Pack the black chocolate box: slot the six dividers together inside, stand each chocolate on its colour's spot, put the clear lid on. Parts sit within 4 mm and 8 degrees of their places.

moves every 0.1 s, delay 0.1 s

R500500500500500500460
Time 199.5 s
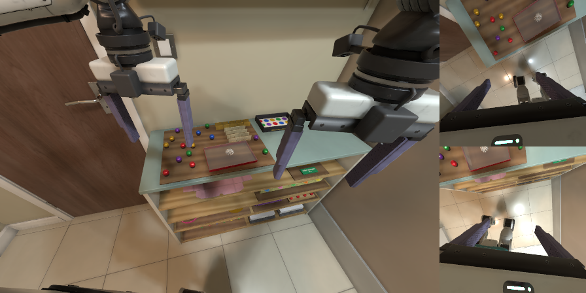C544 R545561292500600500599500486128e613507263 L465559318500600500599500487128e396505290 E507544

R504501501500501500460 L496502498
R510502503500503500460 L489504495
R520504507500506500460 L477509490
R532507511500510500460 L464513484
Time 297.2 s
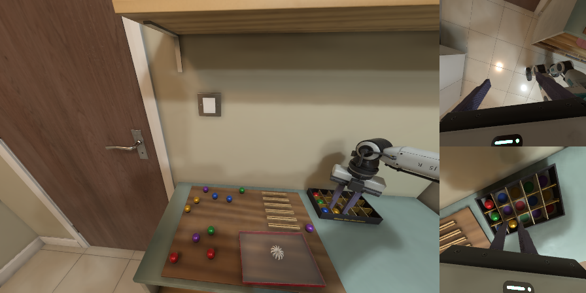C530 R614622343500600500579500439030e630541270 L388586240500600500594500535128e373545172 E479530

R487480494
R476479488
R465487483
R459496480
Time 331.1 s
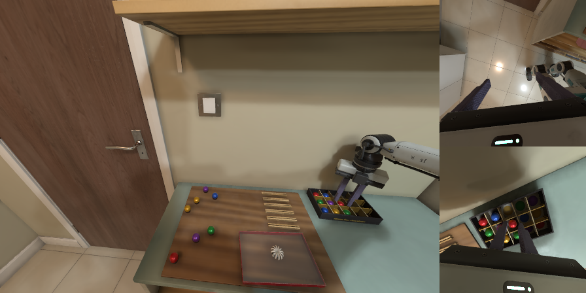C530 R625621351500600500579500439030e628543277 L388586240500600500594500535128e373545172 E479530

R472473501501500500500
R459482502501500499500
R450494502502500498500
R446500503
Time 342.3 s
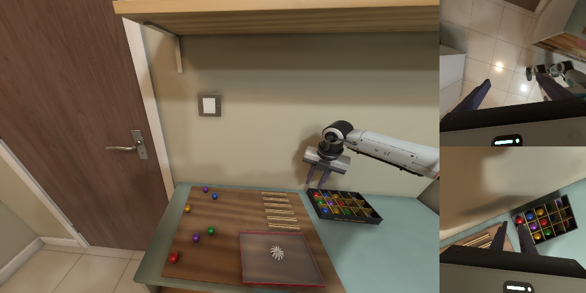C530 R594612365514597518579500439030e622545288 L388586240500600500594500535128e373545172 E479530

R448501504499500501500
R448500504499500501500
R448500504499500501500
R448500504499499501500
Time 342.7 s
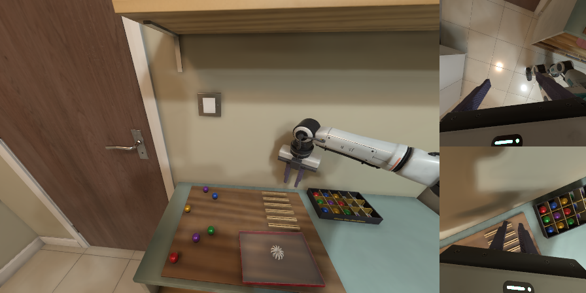C530 R571611367513598516579500439030e612548300 L388586240500600500594500535128e373545172 E479530

R448501504499499501500
R449501504499500501500
R448500504
R448500504499500501500
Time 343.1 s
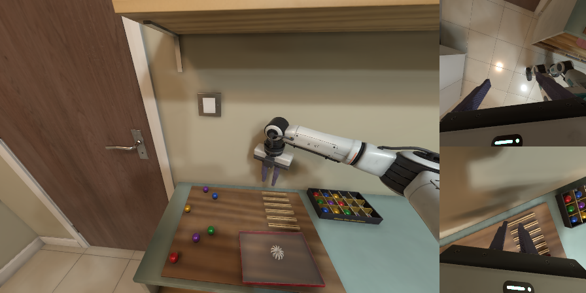C530 R548612369512598515580500439030e597550311 L388586240500600500594500535128e373545172 E479530

R448500504
R449500504499500501500e460498517
R448500504
R448500504500500501500
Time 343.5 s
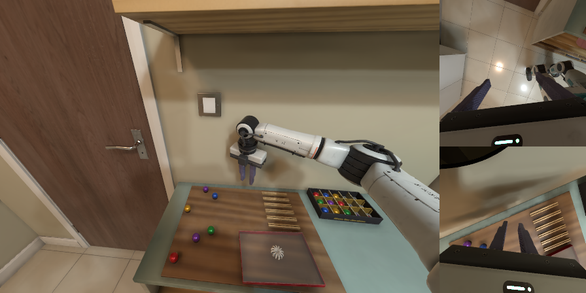C530 R525611371511599513579499439030e578550319 L388585240500600500594500535128e373545172 E479530

R448500504500500501500
R448500504500500501500
R448500504500500501500
R449501504499500501500
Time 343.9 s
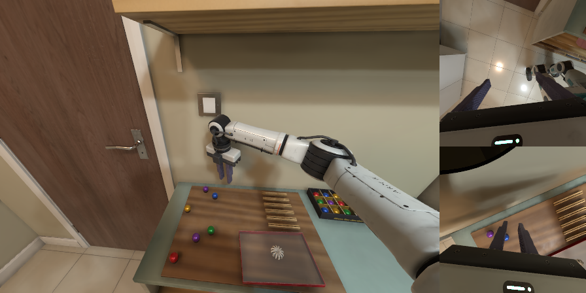C530 R502612373510599512579499439030e556549322 L388585240500600500594500535128e373545172 E479530

R453506504
R460513503500499501500
R477517502
R493517501501500501500
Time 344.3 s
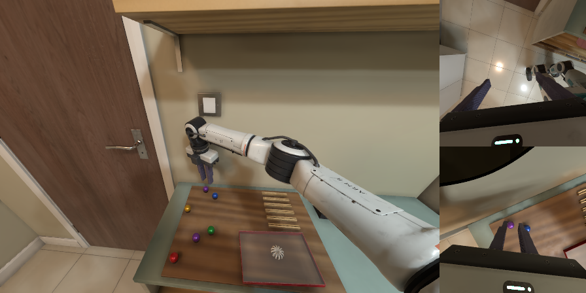C530 R485616374509599510580499440030e537550319 L388586240500600500594500535128e373545172 E479530

R500510501
hold
hold
hold
R500505500
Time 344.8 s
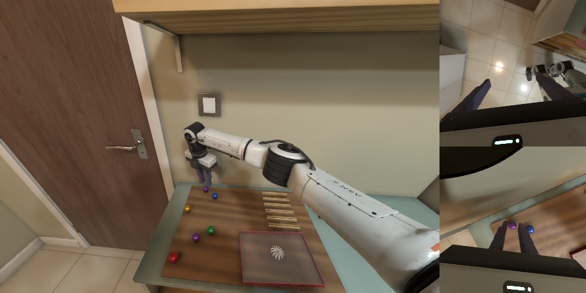C530 R485619374508599511579500439030e537551319 L388585240500600500594500535128e373545172 E479530

R500511499
R500513499
R500511499
R500507500
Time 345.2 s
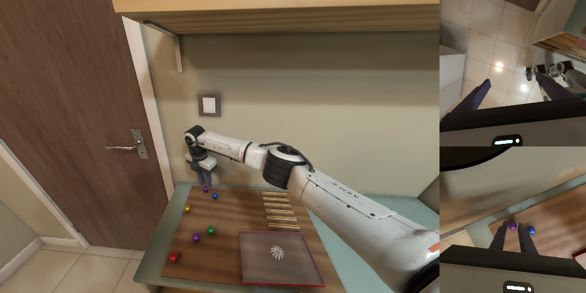C530 R485623374508599511579500439030e537554319 L388585240500600500594500535128e373545172 E479530

hold
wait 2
R500500500500500500497
R501500500500500500496
hold
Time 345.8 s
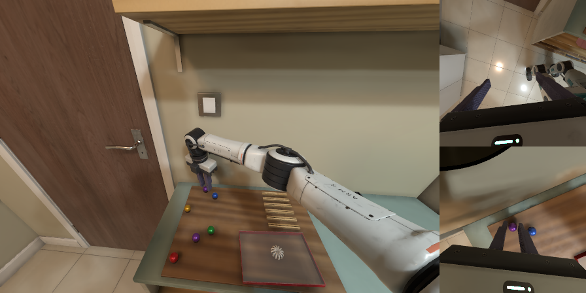C530 R485624374508599511580500439030e537554319 L388585240500600500594500535128e373545172 E479530

hold
R499500499500500500497
hold
R500500500500500500497
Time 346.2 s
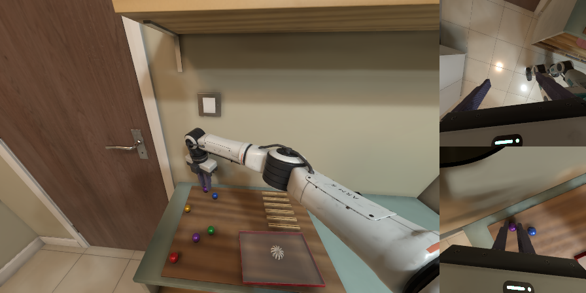C530 R485624374508599511579500439023e537554319 L388585240500600500594500535128e373545172 E479530

hold
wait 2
R500496500
R500488500
R502475500
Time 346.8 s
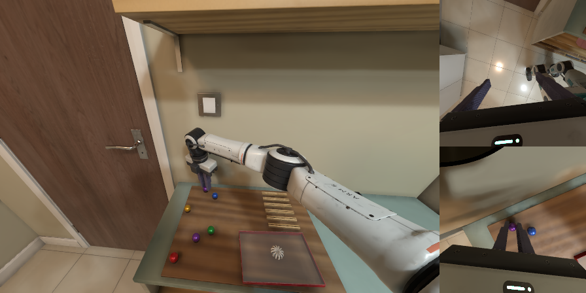C530 R485623374508599511579500439021e538553319 L388585240500600500594500535128e373545172 E479530

R507463499
R520465496
R537480492
R549493490
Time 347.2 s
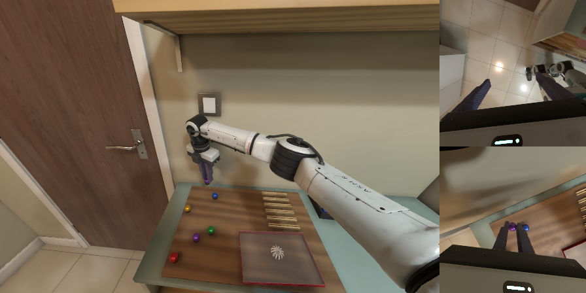C530 R491609373508599512580501439021e550548322 L388586240500600500594500535128e373545172 E479530

R553499489
R553501488
R553501488
R553501488
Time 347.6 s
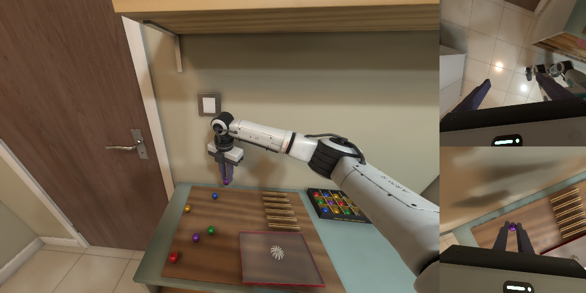C530 R514608368508599512580501439021e575549320 L388585240500600500594500535128e373545172 E479530

R553501489
R552500489
R552500489
R552501489
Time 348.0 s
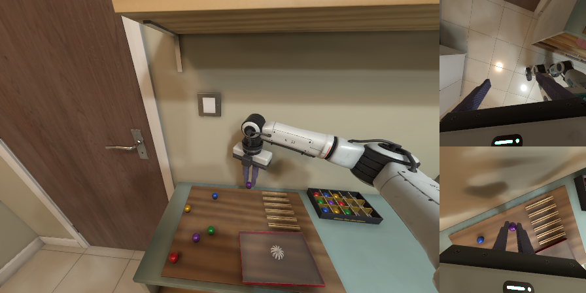C530 R537608362508599512580501439021e596549311 L388585240500600500594500535128e373545172 E479530

R552500489
R552500489
R552500489
R552500489
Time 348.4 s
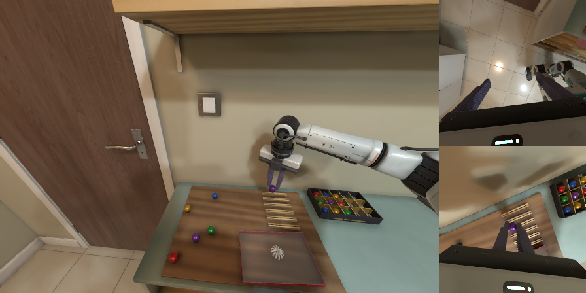C530 R560609357508599512580501439021e613547298 L388585240500600500594500535128e373545172 E479530

R552500489
R552500489
R552500489
R552500489
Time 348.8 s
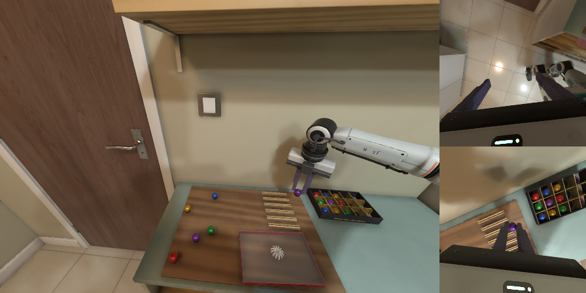C530 R583609352508599512580501439021e625544283 L388585240500600500594500535128e373545172 E479530

R552500489
R552500490
R552500489
R552500489
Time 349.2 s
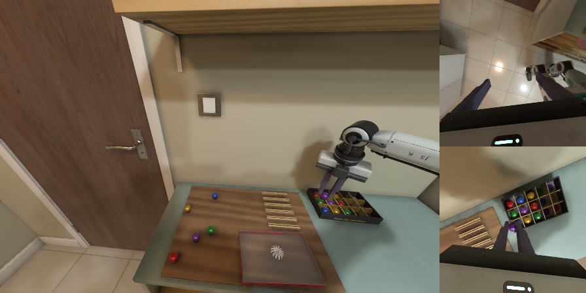C530 R607609347508599511580501439021e631539269 L388585240500600500594500535128e373545172 E479530

R552500489
R549504490
R544511491
R531517493
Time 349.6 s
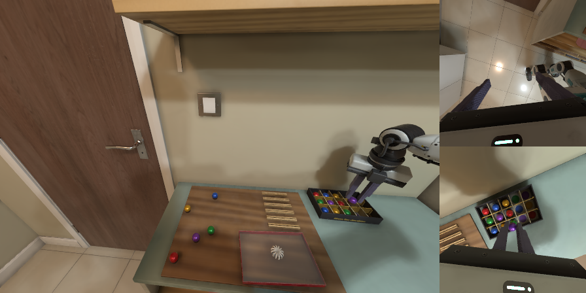C530 R629610342508599511580501439021e633536260 L388585240500600500594500535128e373545172 E479530

R514519497
R503514500
R499506500
hold
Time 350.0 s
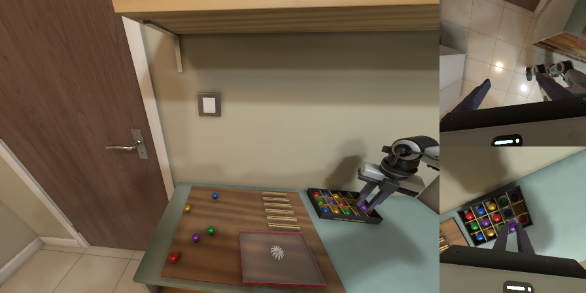C530 R635617341508599511579500439021e633536260 L388585240500600500594500535128e373545172 E479530

R500500500
hold
R500503500
R501508500
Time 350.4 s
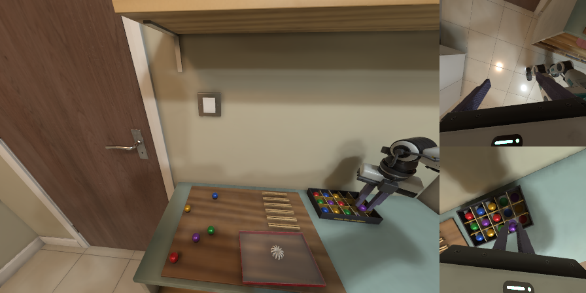C530 R634617341508599511579500439021e633536260 L388585240500600500594500535128e373545172 E479530

R500511500
R500512500
R500510500
hold
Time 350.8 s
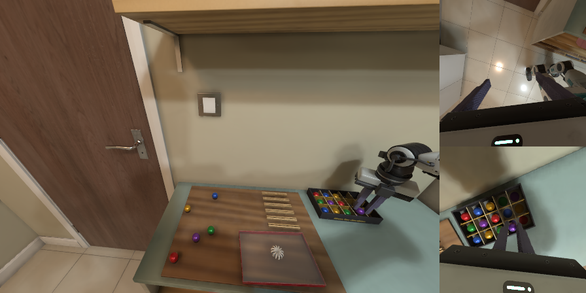C530 R635622341508599511579500439021e633536261 L388585240500600500594500535128e373545172 E479530

hold
hold
R500500500500500500509
hold
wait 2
